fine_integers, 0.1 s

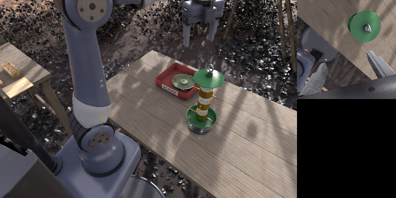R 417 -216 536, 0 0 -100, 70 -71 0, 79. Base. Camera -187 -341 881, 61 34 -71, 43 -90 -6
41661,-21582,53586,-29026,-11906,20,7949,0,0,0

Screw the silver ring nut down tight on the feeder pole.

done
